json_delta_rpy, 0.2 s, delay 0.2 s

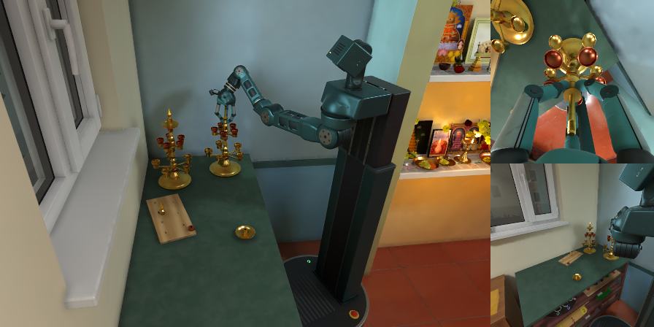R 288 -563 296, 4 -4 -100, -100 -2 -4, 13, tips 0 -14 152, 13 7 152, -13 8 153. Base. Camera 948 925 1019, -40 -76 -51, -89 45 3

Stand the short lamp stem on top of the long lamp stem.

{"arm": {"position": {"x": -1.0, "y": -0.4, "z": -1.0}, "rotation": {"roll": 0.8, "pitch": 0.9, "yaw": -12.9}, "grip": 0.00, "thumb": {"thumb_x": 0.0, "thumb_y": -1.1, "thumb_z": 0.5}, "index": {"index_x": 1.1, "index_y": 1.0, "index_z": 1.0}, "middle": {"middle_x": -1.5, "middle_y": 0.5, "middle_z": 1.0}}}
